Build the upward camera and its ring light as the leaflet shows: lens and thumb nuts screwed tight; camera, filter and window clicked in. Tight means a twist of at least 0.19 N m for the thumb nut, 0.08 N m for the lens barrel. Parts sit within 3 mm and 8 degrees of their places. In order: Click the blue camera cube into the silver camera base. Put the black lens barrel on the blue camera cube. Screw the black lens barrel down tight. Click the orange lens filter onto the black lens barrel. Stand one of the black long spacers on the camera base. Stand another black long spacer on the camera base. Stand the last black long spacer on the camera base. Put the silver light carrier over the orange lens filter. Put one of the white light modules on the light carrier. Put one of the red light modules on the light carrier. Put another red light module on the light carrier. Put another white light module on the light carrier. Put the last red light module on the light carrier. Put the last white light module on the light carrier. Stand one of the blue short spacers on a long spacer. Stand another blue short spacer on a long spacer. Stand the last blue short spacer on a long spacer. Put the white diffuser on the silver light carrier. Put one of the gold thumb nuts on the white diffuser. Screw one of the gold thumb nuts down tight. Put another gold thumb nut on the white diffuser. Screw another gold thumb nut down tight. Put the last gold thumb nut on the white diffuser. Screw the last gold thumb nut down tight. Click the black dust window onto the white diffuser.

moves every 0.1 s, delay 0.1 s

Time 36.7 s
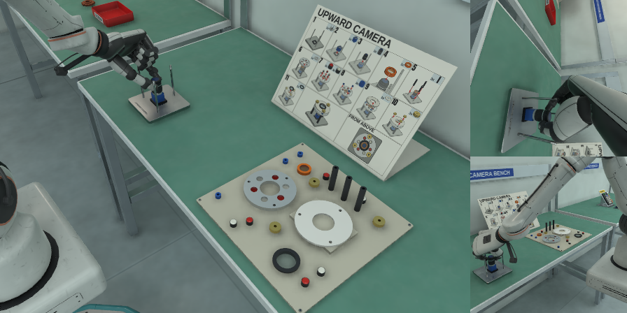C542 R440660503564577496508498600014t522541676i522589678m509564589r486561579l469560572e399539396

R501499503500516499500
R502498505500532499500
R501499506500538500500
R501499505500538500500
R502499504499537499500t500513497i501491498
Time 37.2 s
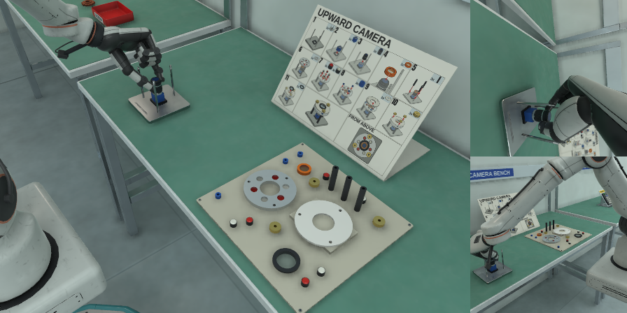C542 R441660504553577465557498582014t522540677i522588677m509564589r486561579l469560572e395551411

R502499503499534499500
R500499502499522499500
R499499500499508500500
hold
R499499499500500499500
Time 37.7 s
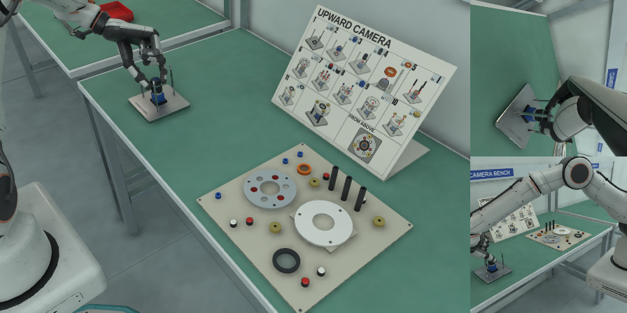C542 R441660504538577449581499559014t521542676i522590678m509564589r486561579l469560572e395563422

hold
R499499499500500500500
Rt501510497i501491497
Rt501504499i501496499
Rt500499500i500501500
R496499498501490499500t500499500
R493500496502477498500t500498500i500501500
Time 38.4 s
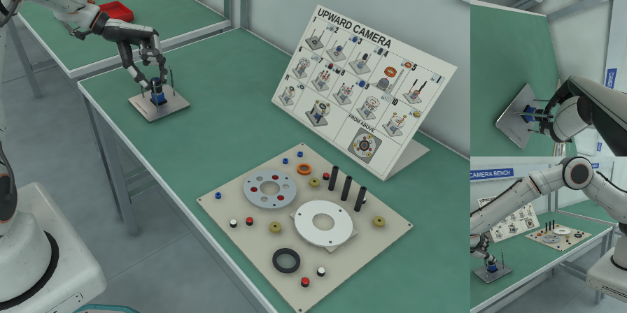C542 R441660504542576451578498563016t521540676i522591678m509564589r486561579l469560572e394561420

R492499493502470498500t500498500i500502500
R495500491502467500500t500497500i500503500
R497500491501466501500
R499500490501466501500
R500500491501468501500i500501500m500498504r500498503l501498503
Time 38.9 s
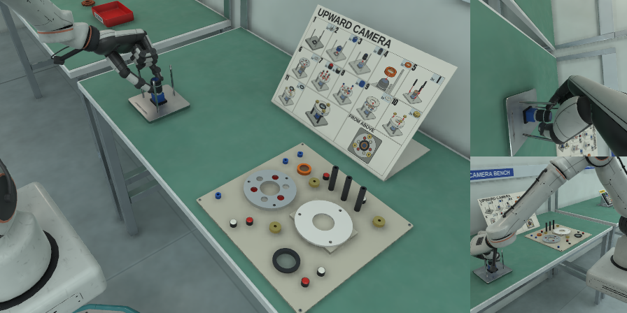C542 R439661503564576486526495596021t521537676i522595678m509564589r486561579l469560572e396542401

R501500492500470502500m500499505r500498505l500498504
R503499495500474502500m500496507l501496505
R504498496500479501500m500499509r500498509l500498507
R502499497500487501500t501500500l500499504
Rm500502505r500499506l501500503
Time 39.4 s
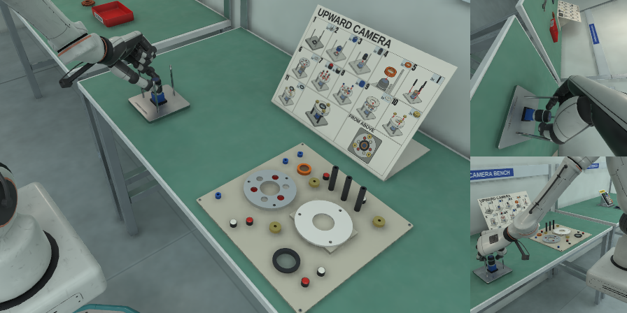C542 R440660502563576514484495599020t521537676i522596678m509561601r486557590l469556580e401536390

R501499499m500500503r500500503l501500502
Rm499500503r500500502l501500502
Rm499500503l501500503
Rr500500501
Rt500503500i500495500l500500502
Rt500504500i500494500
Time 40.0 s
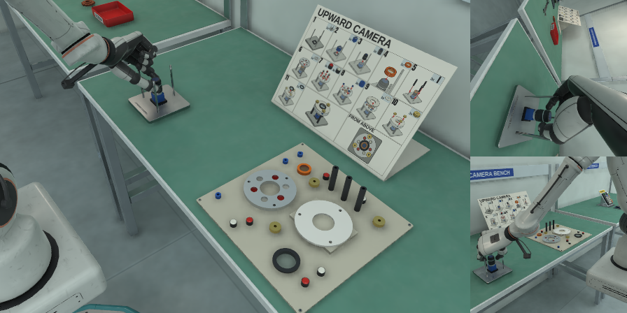C542 R440660502563577514484495599020t521537676i522596678m509561605r486557594l470555584e402536390

Rt500504500i500494499
Rt500504500i500493499
Ri500499500
Ri500496499l501500499
Rt501506498i501491497m500500496r500501497l501501497
Rt501511497i502487496r500500496l501501496
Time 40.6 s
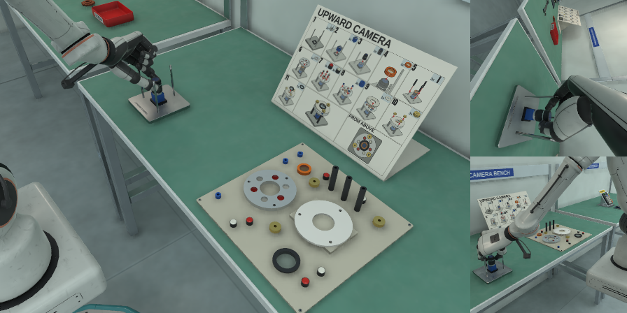C542 R440660502563577514484495599013t522542677i522590678m509562604r486557593l470556583e402536390

R500500499500502500500m500500495r500500496l501501496
R499501498501509500500m500500495r500500496l501501496
R497502499501517500500m500500496r500500496l500501497
R497502501500524500500i501488497m500500496r500501496l500500497
R497502502499529500500m500500496r500501496l500501497
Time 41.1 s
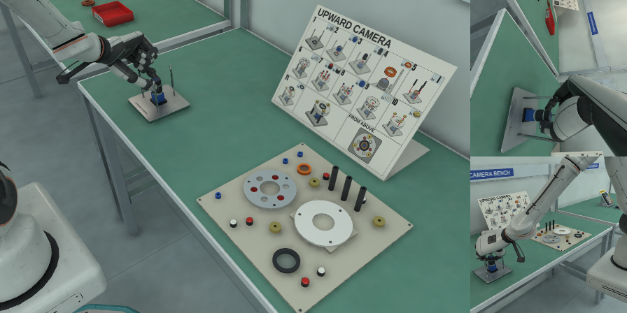C542 R440661502564577500508494599012t520543676i522590678m509562597r486557586l470557577e398539396

R498501503499532500500m500500496r499501496l500501497
R499501504499535500500t503509498m500500496r499501496l500501497
R500501504499536499500m500501496l500501497
R502501504499535499500r500502498l500501498
R504500504499533500500m500502498
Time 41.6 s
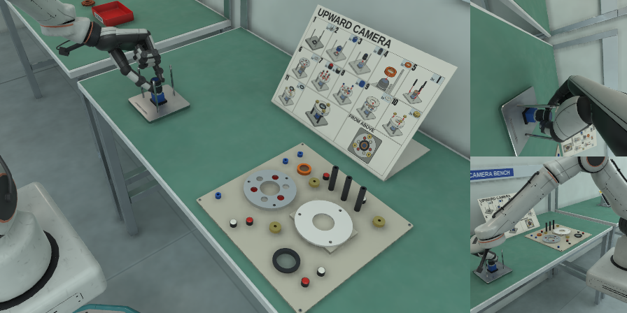C542 R440661503551577461566494575012t521543676i522591678m509563590r486559580l469559573e393554414

R504500503499528500500
R502500501499516499500r499502499
hold
hold
Rt502509498i501489497
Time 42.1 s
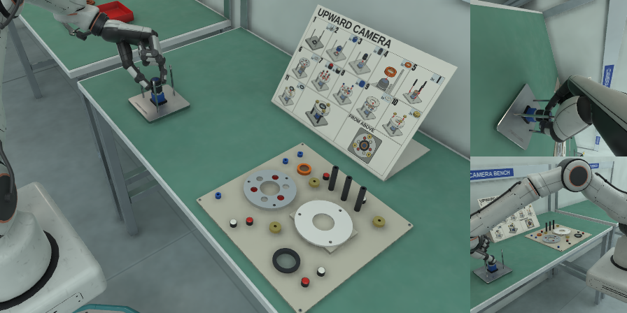C542 R441660504539577449583495555013t521543676i522590678m509564589r485561580l469560572e394564423

R499500498500498500500t501504499i501495499
R497499497500486500500t500499500i500501500
R494499495500474500500
R494498492501467500500t500498500i500501500
R495499491501466501500t500497500i500501500
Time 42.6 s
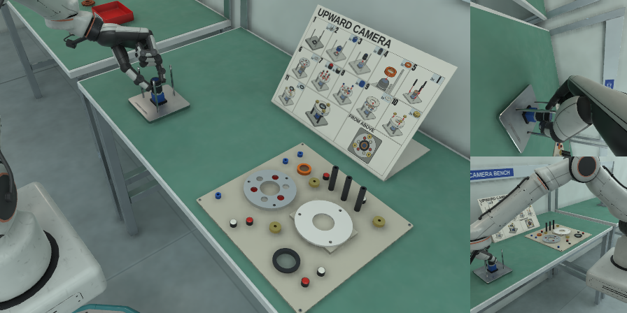C542 R440661503554576463561495579016t521541676i521593678m509564589r485561580l469560572e393553413

R496499491501465501500t500497500i500502500
R498499491501464501500i500501499
R500499491501466501500
R501499493501469501500r501500500l499500500
R502499495500475502500
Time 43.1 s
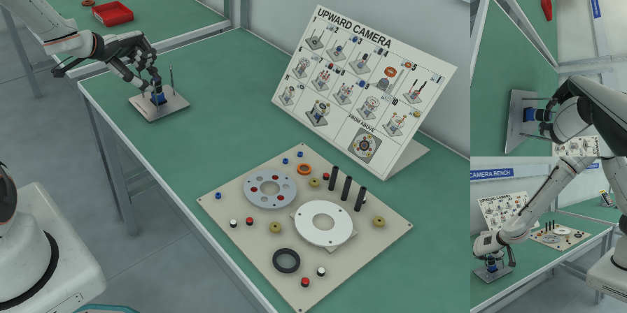C542 R440661502565576503502494600020t520539676i521595678m509564589r486561580l468559572e399538394

R502499497500480502500m500499504r501499502l500499502
R502498499500488501500t501499500m500499508r500500505l501497507
R501499498500496501500m500499505r499498505l501498504
Rm500497507r500495506l502498506
Rm500498506r500497506l501501504
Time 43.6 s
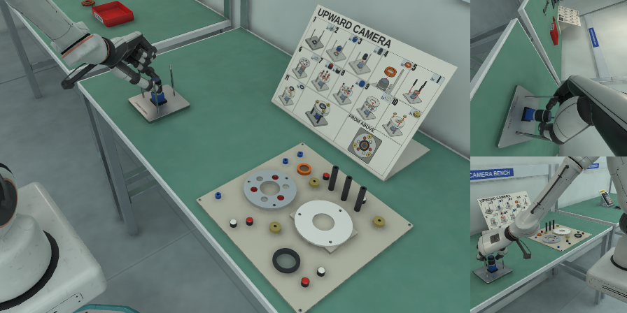C542 R440661502563577515484495598020t521538676i521596678m509562597r486558586l469556578e402536390

Rt500501500m500500509r500499508l501499506
Rt500503500i500497500
hold
Rt500503500i500497500
Rt500503500i500497500
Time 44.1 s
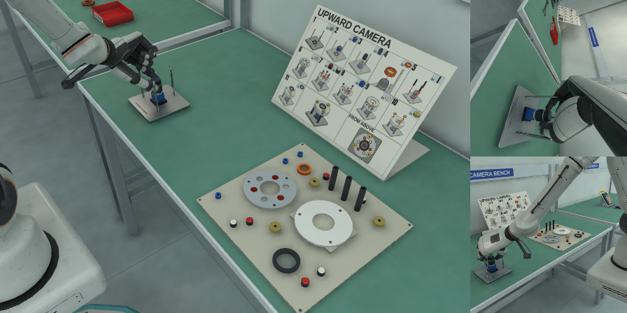C542 R440661502563577515484495599014t521541676i522593678m509561606r486557594l470555584e402536390

Ri500497500
Rt500498500i499500500
Rt500503499i500497499m500500499r500500499
Rt501508498i501492498m500500496r500500496l501501497
R500499499t501512497i502489497m500499495l501501496
R500499499500501500500m500500495r500500496
R499500499500508500500m500500495r500500496l501501497
R498501499501516500500m500500495r500500496l501501497
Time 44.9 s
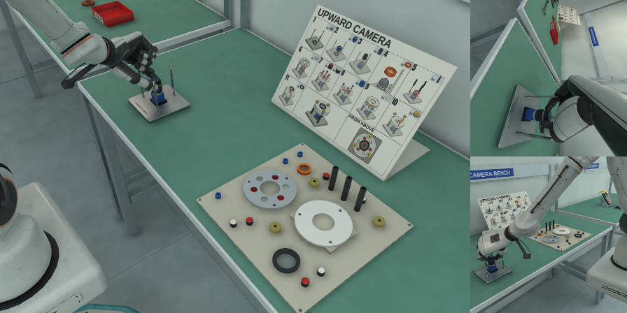C542 R440661502563577511489495599012t521543676i522591677m509561599r486557588l470557580e401536391

R497501501500523500500t501510498m500500496r500501496l500501497
R497501502499528500500i501489497m500500496r500501496l500500497
R498501504499532500500t502509498m500500496r500501496l500501497
R499501505499535499500m500501496r499501496l500501497
R500501505499535499500
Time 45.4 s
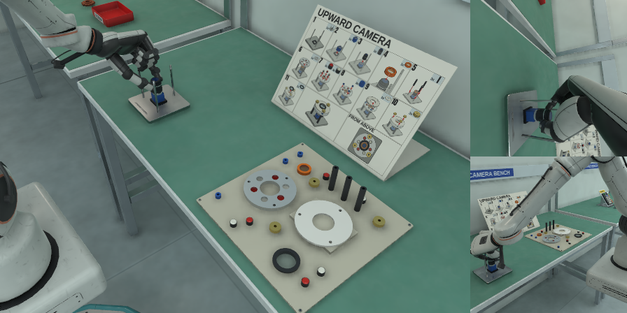C542 R440661503560577477542494591012t521544676i521592677m510562592r486558582l470558574e395546406

R502500505499534499500m500502498r499502498l500501498
R504500505499533500500
R505499504500530500500
R503499502500519499500r500502499
hold
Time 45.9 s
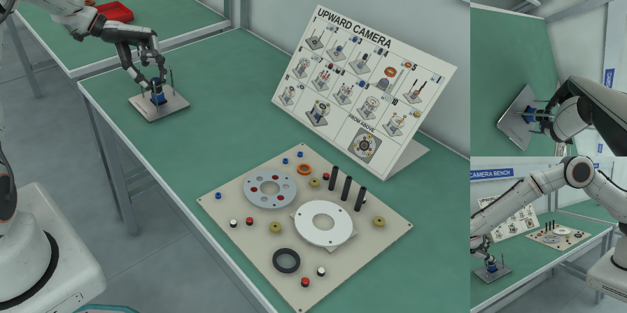C542 R440661504538577449583495555013t520543676i522591677m510564590r486560580l469559573e394564422

hold
hold
Rt502508498i501493498
R499499499500498500500t501503500i501498500
R497499497500487500500t500499500i500501500
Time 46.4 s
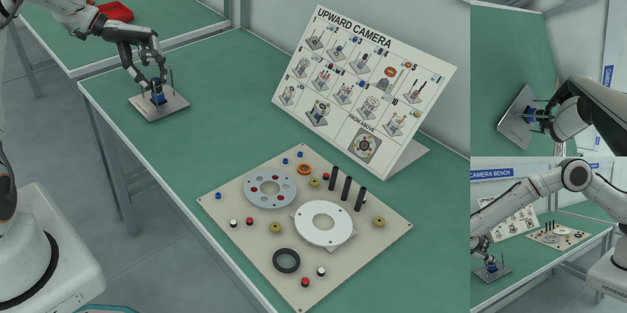C542 R440661504539577449583495556014t521543676i522591677m510564590r486561579l469559572e394564423

R495498494500474500500t500499500i500501500
R495498492501467500500t500498500i500502500
R496499491501466500500
R497500491501466501500t500499500
R499499491501465501500
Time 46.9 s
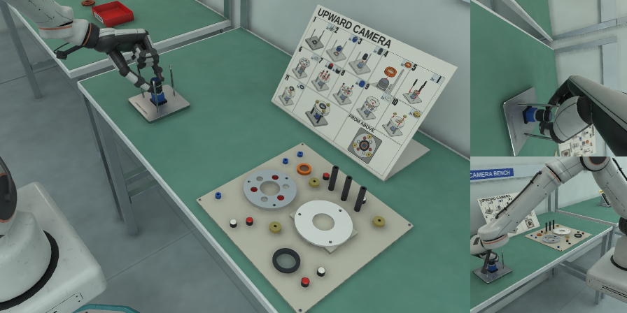C542 R439661503562576479538495592017t520540676i522594678m510564590r486561579l469559572e394545405

R500499491501467501500
R501499492500469502500
R502499495500474502500
R503498497500480501500t500499500m500500502r500499501l500499501
R502499497500489501500t501498500m500499506r500498505l501497503
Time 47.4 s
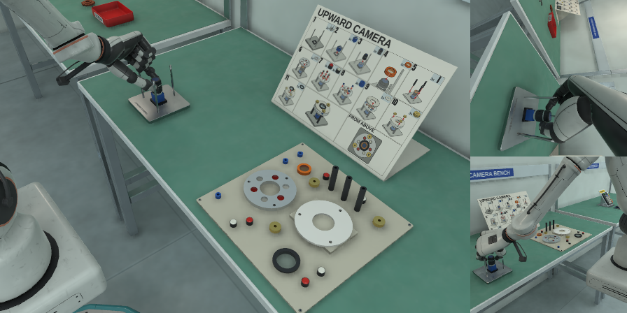C542 R440660502564576512487495599017t520540676i522594678m510564590r486560580l469559573e401536391

Rm499498510l501497505
R501499499t501498500i500501500m499499509r501496506l500498507
Rm499500507r500499508l501499506
Ri499501500m500500503r500500506l501499504
Rm500500503r499501505l501500502
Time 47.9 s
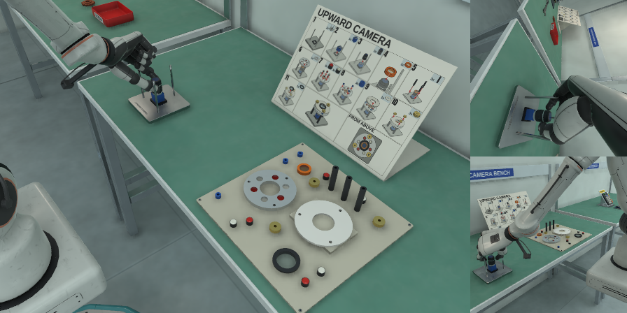C542 R440661502563577514484495599020t521538676i522596678m509562602r486557591l470555582e402536390

Rt500504500i500497500m500500503r500500503l500500503
Ri500496500r500500502
hold
Rt500503500i500496500
Ri500496500
Rt500499500i499500500
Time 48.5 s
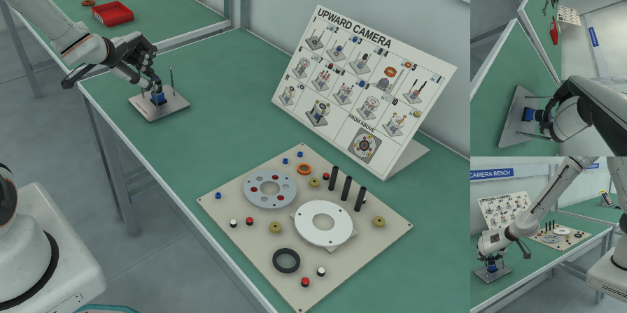C542 R440660502563577514484495599015t522541676i521592678m509561605r486557594l469555584e402536390

Rt500503499i500496499m500500499r500500499l501500499
Rt500508498i501491497m500500496r500500496l501501496
Rt501511497i502489497m500500495
Rm500500495r500500496l501501496
R500500499500504500500t501511498i501490498m500500495r500500496l501501497
R499501499501512500500m500500496r500500496l501501497
R498502500501519500500i501489497m500500496r500501496l500501497
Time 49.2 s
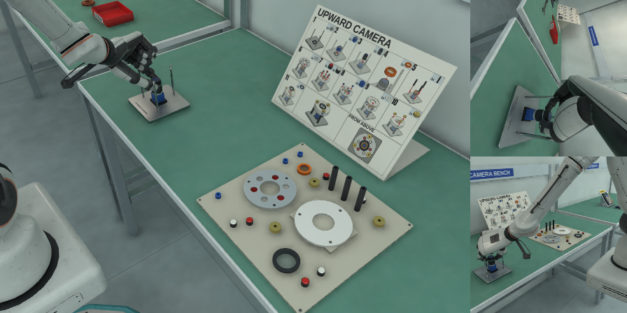C542 R440661502563577511489494599012t521543676i522591678m509562597r486557587l470557578e400536392

R498502501500524500500m500500496r499501496l500501497
R499502503499529500500m500500496r499501496l500501497
R500502504499534500500t502509498m500501496r500501496l500501497
R500501505499535500500
R502501505499535499500m500502498r500502498
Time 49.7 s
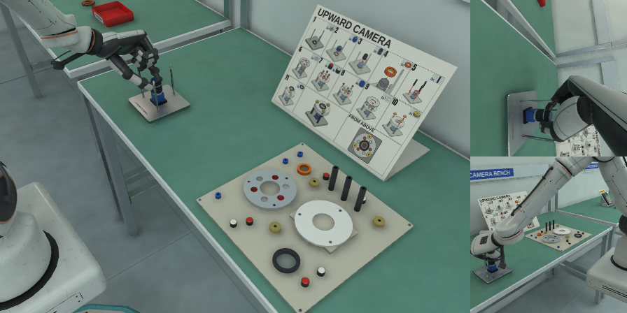C542 R440661503560577479541494591012t520544676i521591678m509563591r486559581l469559573e394547407

R503501504499533499500
R505500504499533500500
R505500502499527500500
hold
R501500499499503499500
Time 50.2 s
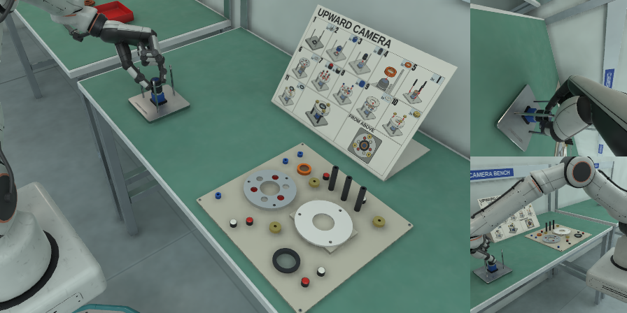C542 R441660504538577450583495556013t520543676i522590677m509564589r486560580l469559573e394564422

Rt503510497r499501499
hold
R500500498t502506499i501494499
Rt500501500i500499500r501500500
R499500497500494500500t500499500i500501500
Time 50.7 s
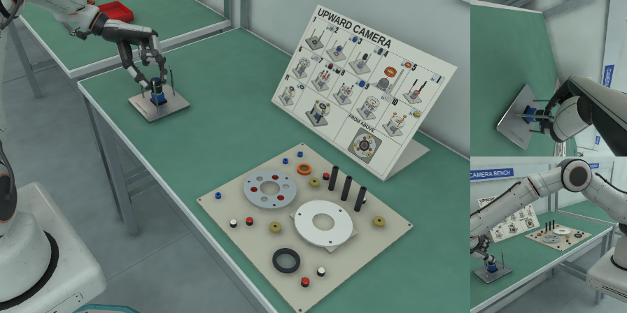C542 R441660504538577449583495555014t521542676i522591678m509564589r486561580l469559573e394565423

R496499495500481500500t500499500i500501500
R494498493501471500500t500498500i500502500
R494498492501467500500t500498500
R496499492501466500500
R498499492501465501500i500500499
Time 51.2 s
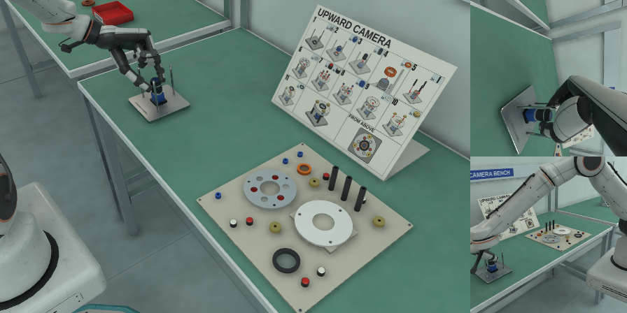C542 R440661503558576470552495586019t521540676i521595678m509564589r487560580l469559573e394547407

R499499491501465501500
R500499492501468501500
R501499493501472502500
R502499496500477502500t500499500i500499500m500500501r499499501l500500501
R502499497500483501500t500498500m500499507r499498506l500498505
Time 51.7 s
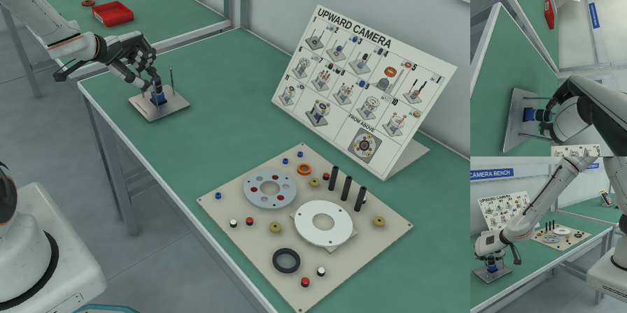C542 R440661502564576507495495600019t521539676i521595677m509564589r487560580l469559573e400536392

R502499498500491501500i500500501m500499508r499498505
Rt501499500i500501501m500499504r500496505l502496505
Rm499498506r500499507l501498504
Rm499498506r500500506l501499504
Rt500504500i500495500m499500508r500501506l500501505
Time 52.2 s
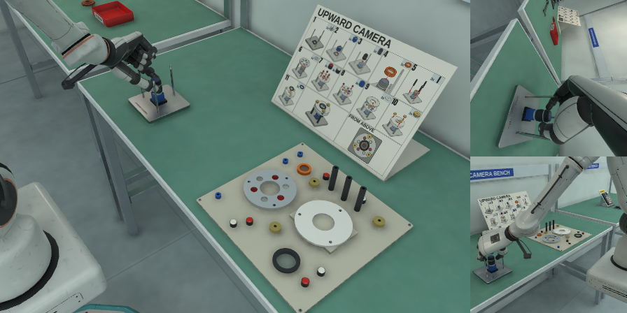C542 R440661502563577515483495598020t521537676i522596678m509561599r486556590l470555580e402536390

Rm500501505
Ri500494500
Rt500503500i500499499
Rt500503500
Rt500501500i500496499
Rt501504499i501491499m500500498r500500497l501500498
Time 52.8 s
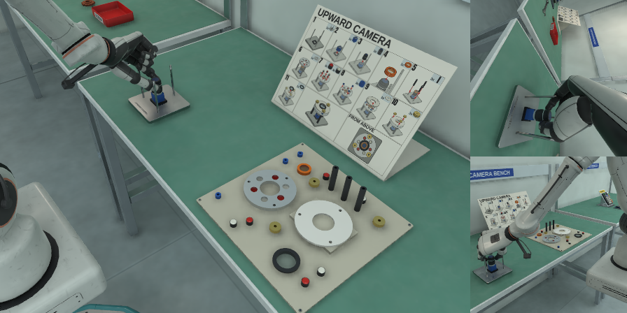C542 R440661502563577515484495598014t521542677i522592678m509562605r486557594l470556585e402536390

Rt501509497i502486497m500499495r500500496l501500496
R499500499500503500500t501511497i502486496r500500496
R498501499500510500500m500500495r500500496l501501496
R498502499500518500500m500500495r500500496l501501496
R497501501500524500500m500500496r500501496
R497501502500530500500m500500496r500501496l500501497
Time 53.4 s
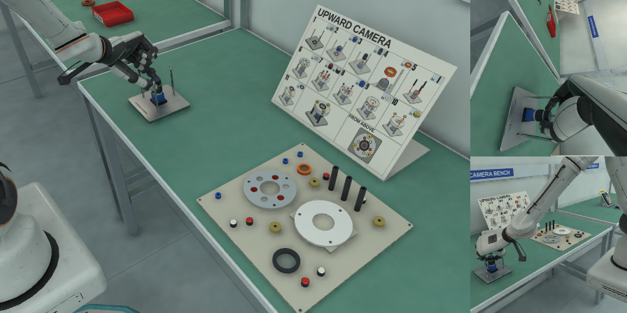C542 R440661502564577503503494600012t520543676i522590678m509561597r486557587l470557578e398539396

R498501504499534500500m500500496r500501496l500501497
R499501504499535499500t503510498m500500496r499501496l500501497
R500501504499536499500m500501496r499501497l500501497
R501500504499534500500
R504500504499533500500m500502498r500502498l500501499
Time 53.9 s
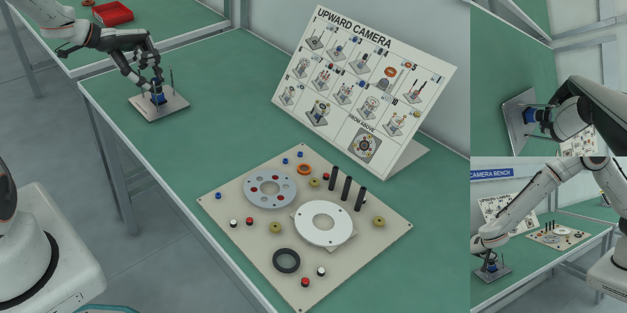C542 R440661503553577464562494578012t520543676i522590678m509562591r486558581l469559573e393554415

R504500503499527500500
R502500501499515500500
Rt503511497i501488497r499502499
hold
R499500499500500499500
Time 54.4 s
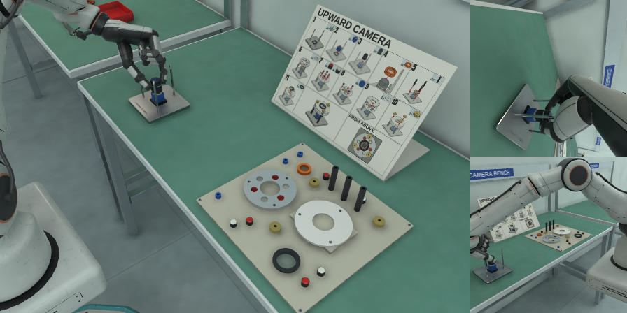C542 R441660504538577449583495555013t521542676i522590678m509564589r485561580l469559572e394564423

hold
hold
Rt502506499i501493499
R499499499500498500500t500501500i500499500
R496499497500487500500t500499500i500501500
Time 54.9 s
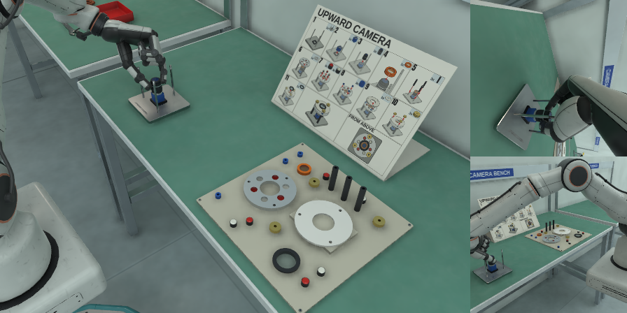C542 R441660504539576449583495556014t520542676i521591678m509564589r485561579l469559572e394564423

R494499494501474500500t500499500i500501500
R494498492501468500500t500498500i500501500
R495499491501466501500t500497500i500502500
R497499491501465501500i500501499
R499499491501464501500
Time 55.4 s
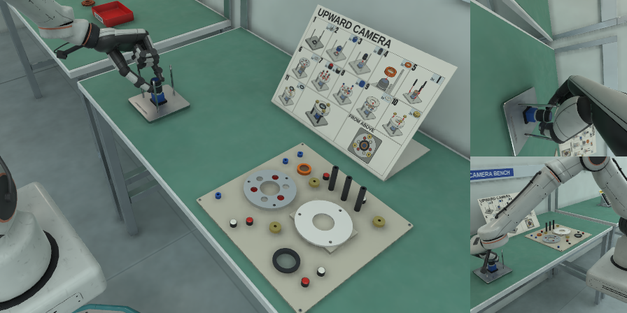C542 R440661503562576479538495592019t520539676i521594678m509564589r485561579l469559572e394545405

R500499492501467501500
R501500492500469501500m500499502r501499502l500499502
R502499495500475502500m500499504
R502498497500481502500m500499507r500500504l500499502
R502498498500489501500t501499500i500501500m500499507r500500505l500499502
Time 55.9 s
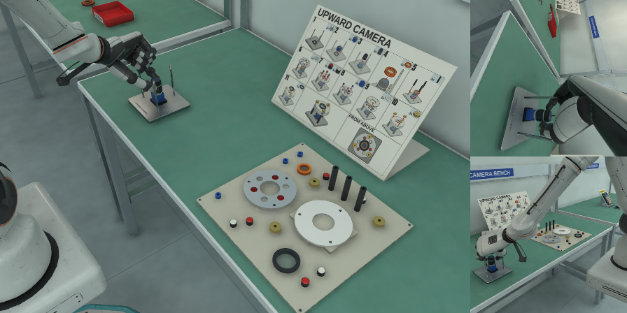C542 R440660502564576512487495599019t520538676i521595678m509562594r486560582l468558575e401536391

Rm499499507r499499505l502497505
R501499499501499501500m499500507r499500505l501499504
Rm500500506r500497505l501500503
Rm500500503r501497505l500500502
Rt500502500i500499500m500501503r500498505l501499505
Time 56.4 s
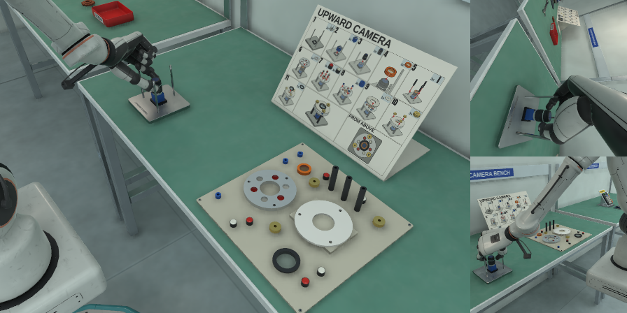C542 R440661502563577515483494598020t521537676i521596678m509561604r486557591l469556580e402536390

Rt500504500i500496500r500500503
hold
Rt500503500i500496500
Rt500503500i500496500
Rt500499500i500496500
Rt500501500i500499500
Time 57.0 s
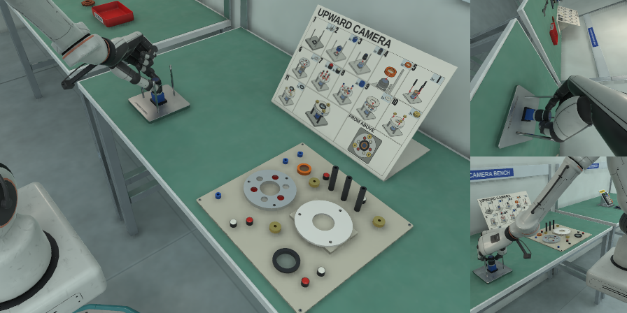C542 R440660502563577515484494598015t521541676i522592678m509562606r486557594l470556584e402536390

R500499499t501506499i501495499m500500498r500500498l500500499
Rt501511497i501491497m500499495r500500496l501500496
Rt501512497i501489497r500500496l501501496
R500499499500502500500t501512497i501488497m500500495r500500496l501501496
R499500499500508500500m500500495r500500496l501501497
R498501500500516500500m500500496r500500496l501501497
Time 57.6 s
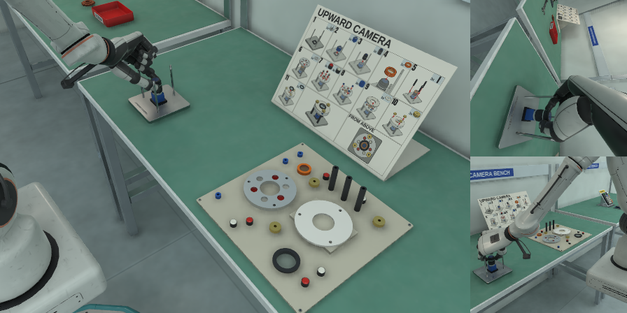C542 R440661502563577512489494599012t521543676i522591678m509562598r486557588l470557579e401536391

R497501501500523500500m500500496r500501496l500501497
R497502502499528499500m500500496r500501496l500501497
R498501504499532499500m500500496r500501496l500501497
R499501505499535500500m500500496r499501496l500501497
R500501505499536500500
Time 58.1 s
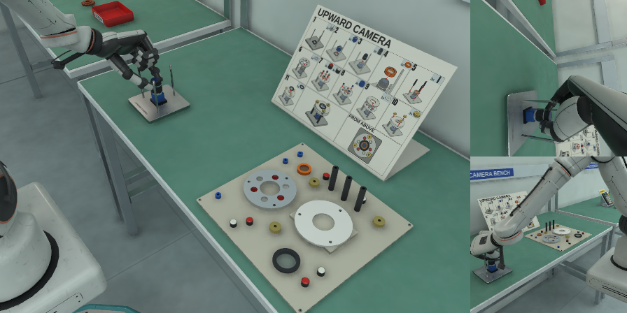C542 R440661503560577477542494591011t520544676i521591678m510562592r486558582l470559574e395546406

R501500505499535499500m500502498r499502498l500501499
R503500504499533499500
R505499504499530500500
R503499502499519500500m500501499r500502499
R501500500
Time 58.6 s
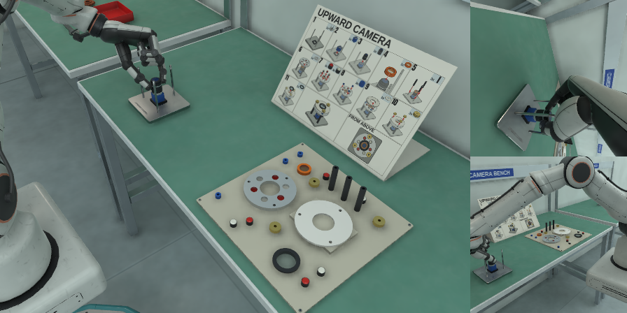C542 R440661504538577449583496555013t520543676i521591678m510564589r486560580l469560572e394564423

R500499499500501499500
hold
R499500499
Rt502509498i501491498
Rt501503499i501497499
R499499498500498500500t500499500i500501500
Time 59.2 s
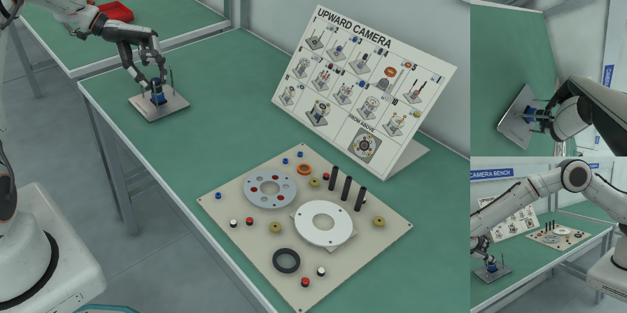C542 R440661504538577448584495555013t520543676i521591678m510564589r486561579l469560572e394565423

R497499497500486500500t500499500i500501500
R495498495501474500500t500498500i500501500
R494497492501468500500t500497500i500502500
R496498491501466500500i500502500
R497500491501464501500
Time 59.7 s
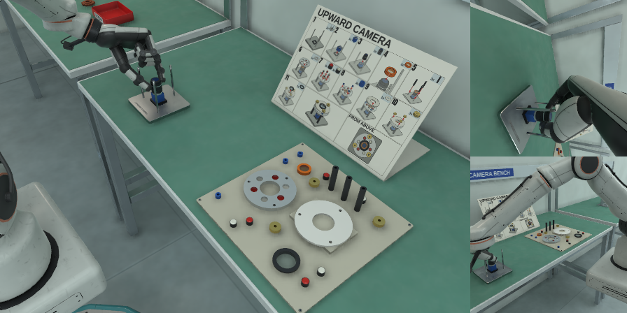C542 R439661503556576466556495582018t520540676i521595678m510564589r486561579l469560572e393549409

R499500491501465501500
R501499491501467501500t501499500m500499504r500499502l500499502
R501499493500469502500m500499507r500500504l500500504
R502498495500474502500m500497507r500500505l501497506
R503498497500481502500m499497506r500499505l500499504
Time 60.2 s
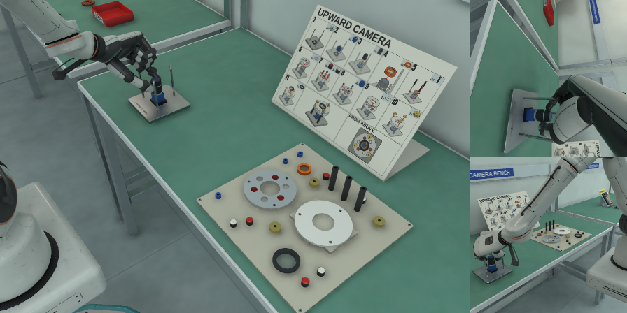C542 R440661502565576505498495600019t521538676i521595678m510563594r486561583l469559576e400537392

R502499498500489501500m499498506r500500505l501497505
R501499498m500499505r500496506l501498505
Rt501499501m500500503r500497505
Rm500501503r500498504l501500503
Rt501502500i500496500m499502504r500500503
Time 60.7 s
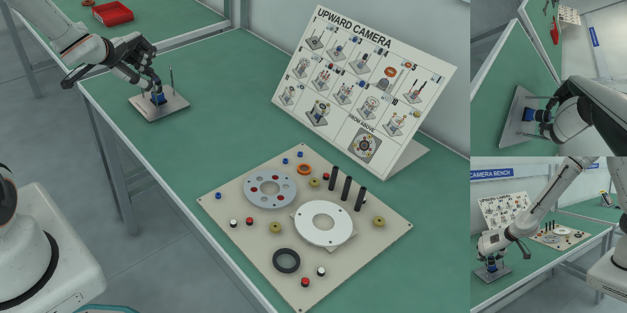C542 R440661502563576514484495599019t521537677i522596678m509560601r486557592l470555583e401536390

Rt500506500i500494500
Ri500494500m500501502
Rt500505500
Rt500502499i500495499
Rt500506498i501491498m500500498r500500498l500500498
